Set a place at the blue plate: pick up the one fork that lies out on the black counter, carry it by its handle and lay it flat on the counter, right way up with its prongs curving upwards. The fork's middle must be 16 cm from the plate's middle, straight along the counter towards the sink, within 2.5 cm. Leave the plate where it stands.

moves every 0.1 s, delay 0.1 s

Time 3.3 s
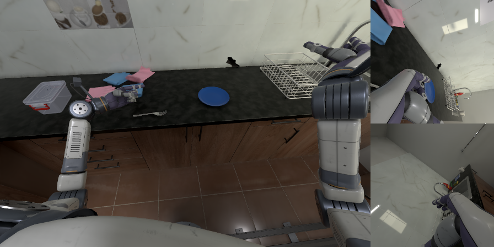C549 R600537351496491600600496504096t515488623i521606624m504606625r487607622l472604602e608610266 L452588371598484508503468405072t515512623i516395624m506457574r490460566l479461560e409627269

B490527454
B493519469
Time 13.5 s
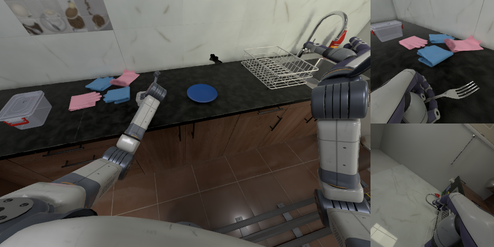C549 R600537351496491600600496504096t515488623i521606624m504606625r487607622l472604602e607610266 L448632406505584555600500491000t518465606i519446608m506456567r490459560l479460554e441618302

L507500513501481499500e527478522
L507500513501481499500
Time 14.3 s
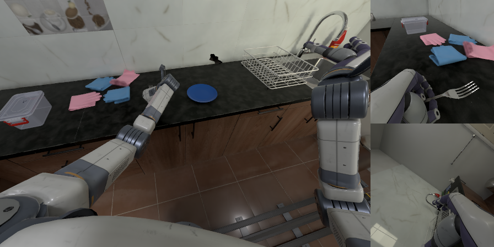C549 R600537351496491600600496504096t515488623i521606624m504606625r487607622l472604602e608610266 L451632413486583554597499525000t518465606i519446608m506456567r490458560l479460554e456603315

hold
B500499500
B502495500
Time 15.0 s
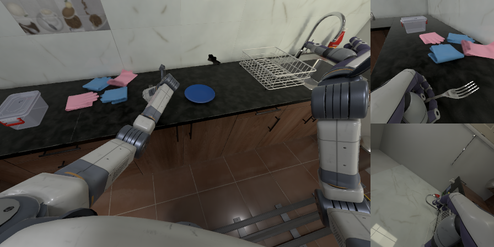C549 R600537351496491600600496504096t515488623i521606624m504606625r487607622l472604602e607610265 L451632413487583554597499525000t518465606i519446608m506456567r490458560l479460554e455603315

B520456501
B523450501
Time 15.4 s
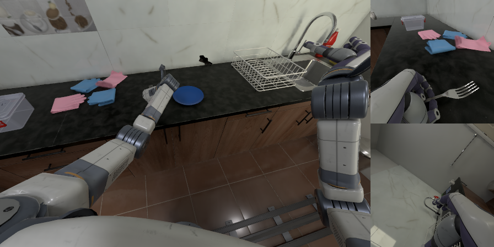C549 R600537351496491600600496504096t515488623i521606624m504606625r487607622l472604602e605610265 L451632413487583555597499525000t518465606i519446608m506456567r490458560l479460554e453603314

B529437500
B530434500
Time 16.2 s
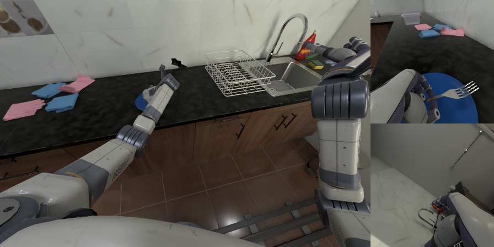C549 R600537351496491600600496504096t515488623i521606624m504606625r487607622l472604602e604610265 L450632413487583554597499525000t518465606i519446608m506456567r490458560l479460554e452603314

B524449501
B521454500
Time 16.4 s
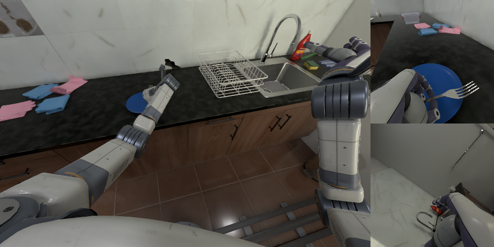C549 R600537351496491600600496504096t515488623i521606624m504606625r487607622l472604602e604610265 L450632413486583554597499525000t518465606i519446608m506456567r490458560l479460554e453603314

B518461500
B515468500
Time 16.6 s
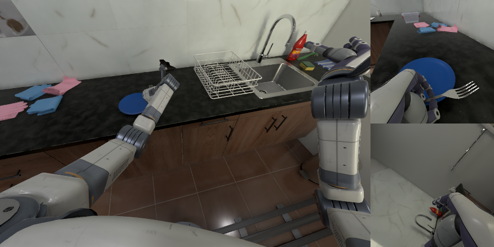C549 R600537351496492600600496504096t515488623i521606624m504606625r487607622l472604602e607610265 L450632413487583554597499525000t518465606i519446608m506456567r490458560l479460554e456603315

B511476500
B507484500
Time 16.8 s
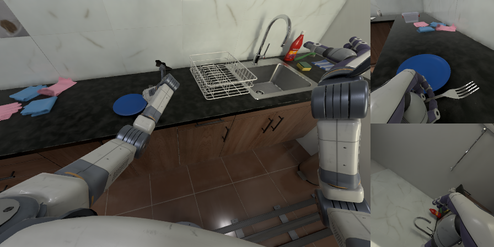C549 R600537351496492600600497504096t515488623i521606624m504606625r487607622l472604602e605610265 L450632413486583554597500525000t518465606i519446608m506456567r490458560l479460554e454603314

B503493500
hold
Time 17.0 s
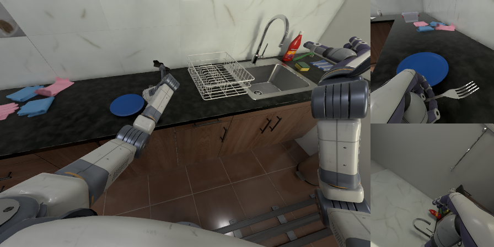C549 R600537351496492600600496504096t515488623i521606624m504606625r487607622l472604602e607610265 L450632413486583554597500525000t518465606i519446608m506456567r490458560l479460554e455603315

hold
hold
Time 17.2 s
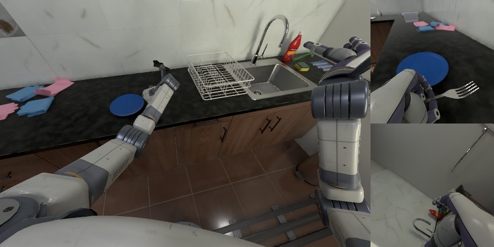C549 R600537351496491600600496504096t515488623i521606624m504606625r487607622l472604602e608610266 L450632413487583554597499525000t518465606i519446608m506456567r490458560l479460554e456603315

hold
hold
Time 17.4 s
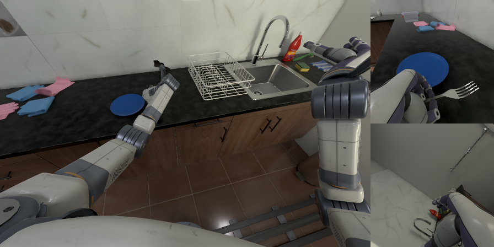C549 R600537351496491600600496504096t515488623i521606624m504606625r487607622l472604602e608610266 L451632413487583554597499525000t518465606i519446608m506456567r490458560l479460554e456603315

hold
hold
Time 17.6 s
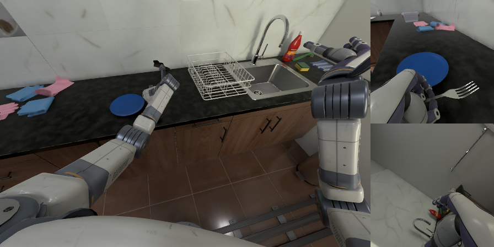C549 R600537351496491600600496504096t515488623i521606624m504606625r487607622l472604602e607610266 L450632413487583554597499525000t518465606i519446608m506456567r490458560l479460554e456603315

L501506500499499500500
L503512500499498499500
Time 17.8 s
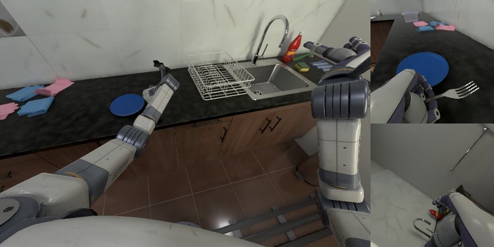C549 R600537351496491600600496504096t515488623i521606624m504606625r487607622l472604602e608610266 L450632413487583554597499525000t518465606i519446608m506456567r490458560l479460554e456603315

L505518500498497499500
L505520500498496499500
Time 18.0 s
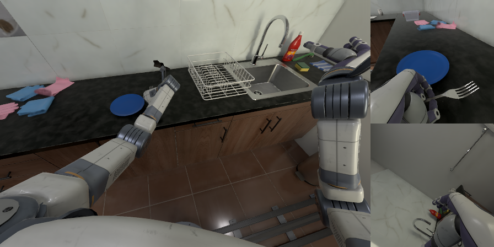C549 R600537351496491600600496504096t515488623i521606624m504606625r487607622l472604602e608610266 L451635413486583553596499526000t518465606i519446608m506456567r490458560l479460554e457602315

L503518500498497500500
L502515500
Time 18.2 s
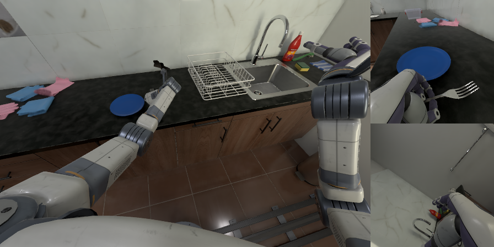C549 R600537351496491600600496504096t515488623i521606624m504606625r487607622l472604602e607610266 L452639413485584552596499529000t518465606i519446608m506456567r490458560l479460554e459601316

L500511500
L500507500
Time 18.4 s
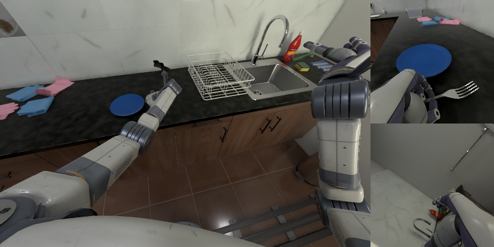C549 R600537351496491600600496504096t515488623i521606624m504606625r487607622l472604602e608610266 L452642413485585551596499530000t518465606i519446608m506456567r490458560l479460554e460599316

L500503500
hold
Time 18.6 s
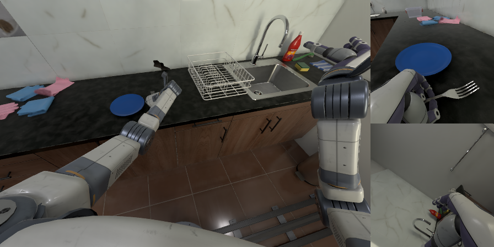C549 R600537351496491600600496504096t515488623i521606624m504606625r487607622l472604602e608610266 L452643413485585551596499530000t518465606i519446608m506456567r490458560l479460554e460599317

hold
hold
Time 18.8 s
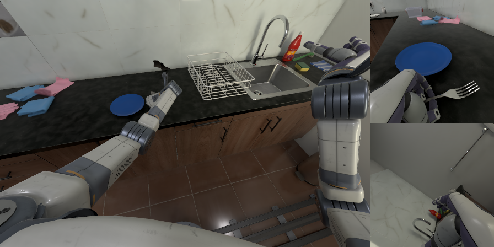C549 R600537351496491600600496504096t515488623i521606624m504606625r487607622l472604602e608610266 L452643413485585551596499530000t518465606i519446608m506456567r490458560l479460554e461599316

Lt500499500i500502499
Lt501500500i500501500
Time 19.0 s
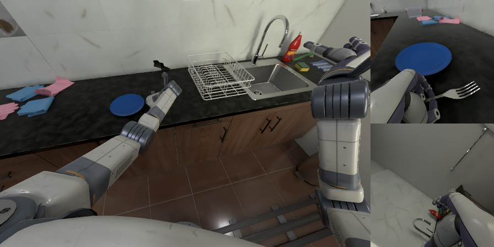C549 R600537351496491600600496504096t515488623i521606624m504606625r487607622l472604602e608610266 L452643413485585551596499530000t518465606i519446608m506456567r490458560l479460554e461599316

Lt500502500i500498500
Lt500504501i499496500
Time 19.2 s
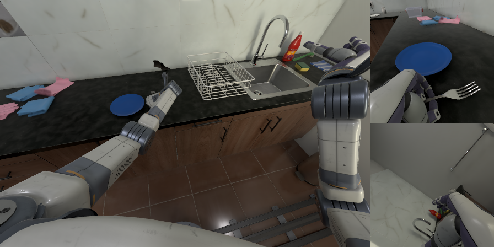C549 R600537351496491600600496504096t515488623i521606624m504606625r487607622l472604602e608610266 L452643413485585551596499530000t518466607i519446609m506456567r490458560l479460554e461599316

Lt499510499i498486499m500500502r500500502l500500501
Lt499510499i498485499l500501502
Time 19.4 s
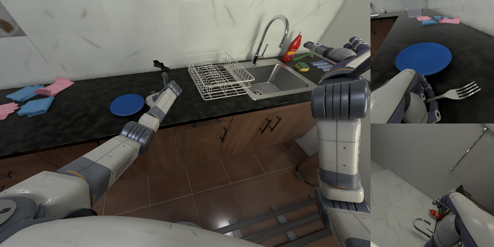C549 R600537351496491600600496504096t515488623i521606624m504606625r487607622l472604602e608610266 L452643413485585551596499530004t518468607i518443609m506456567r490458560l479460554e460599316

Lt499506499i499489499m500499503r500500503l500501504
Lm500501505l501501503
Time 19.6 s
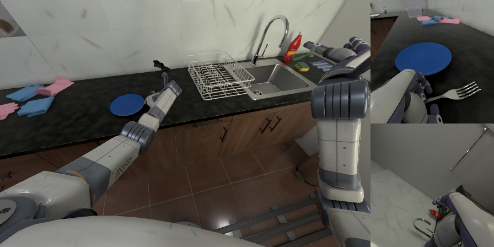C549 R600537351496491600600496504096t515488623i521606624m504606625r487607622l472604602e608610266 L452643413485585551596499530017t517476606i517432608m506456569r490458562l478460556e460599316

Lm500501505r500500502
Lr500500502l500500502
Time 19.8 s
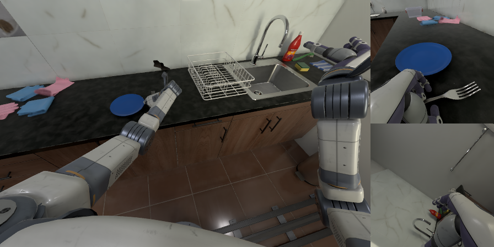C549 R600537351496491600600496504096t515488623i521606624m504606625r487607622l472604602e608610266 L452643413485585551596499530018t517476606i517430608m506456572r490458563l479461558e460599316

L500497500l500500501
L500493500r500501501l500500501
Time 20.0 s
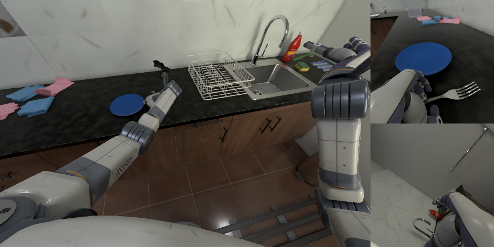C549 R600537351496491600600496504096t515488623i521606624m504606625r487607622l472604602e608610266 L452643413485585551596499530018t517476606i517430608m506457574r490459564l479461559e460599316

L500486500500502500500r500501501
L500480499501506501500
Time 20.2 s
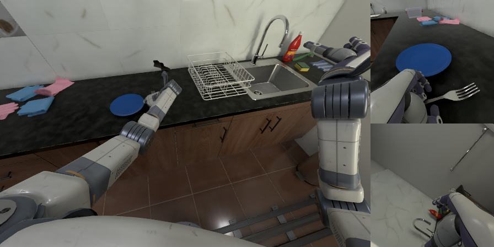C549 R600537351496491600600496504096t515488623i521606624m504606625r487607622l472604602e608610266 L452641413485585551596499529018t517476606i517430608m506457574r490459565l479461559e460599316

L500475496502510502500
L501471491503515503500
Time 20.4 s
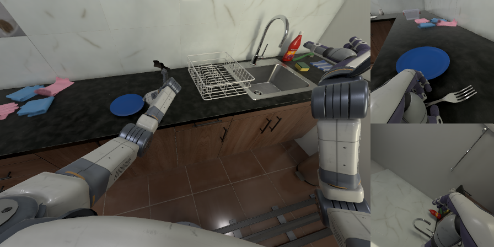C549 R600537351496491600600496504096t515488623i521606624m504606625r487607622l472604602e607610266 L452637412487584552597500525018t517476606i517430608m506457574r490459565l479461560e459601315

L503471485503517504500
L505473479504519504500
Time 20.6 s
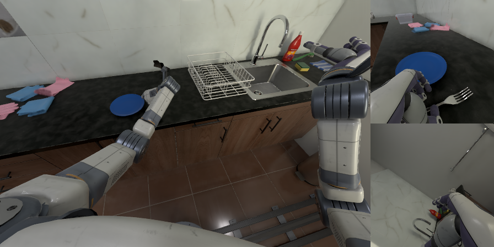C549 R600537351496491600600496504096t515488623i521606624m504606625r487607622l472604602e608610266 L453632411490583555598501517018t517476606i517430608m506457574r490459566l479461560e455606312

L506478478503517504500
L505483480503514503500e477517483
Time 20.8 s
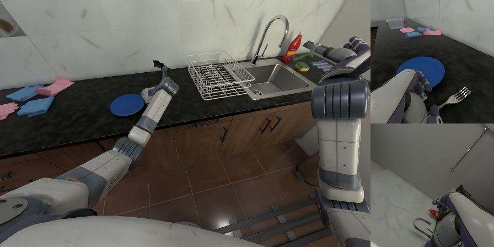C549 R600537351496491600600496504096t515488623i521606624m504606625r487607622l472604602e608610266 L454626406496581558600504501018t517476606i517430608m506457574r490459566l479461560e450612308

L503489487502509502500
hold
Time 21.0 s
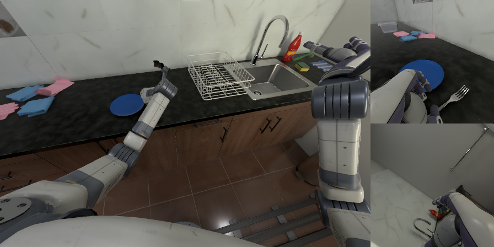C549 R600537351496491600600496504096t515488623i521606624m504606625r487607622l472604602e608610266 L455623403498580559600506495018t517476606i517430608m506457574r490459566l479461560e446616304

hold
hold
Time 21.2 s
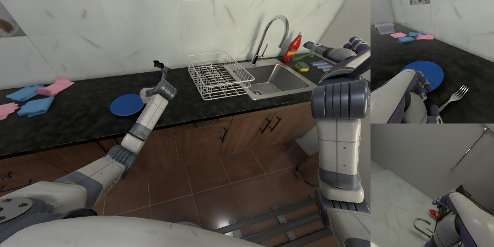C549 R600537351496491600600496504096t515488623i521606624m504606625r487607622l472604602e608610266 L455622402500580560599507491018t517476606i517430608m506457574r490459566l479461560e444617303

L501500500500500500500
hold
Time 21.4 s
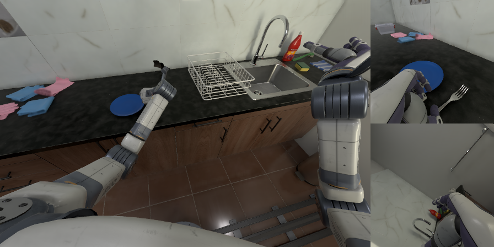C549 R600537351496491600600496504096t515488623i521606624m504606625r487607622l472604602e608610266 L455622402500580560599507491018t517476606i517430608m506457574r490459566l479461560e444617303

hold
hold
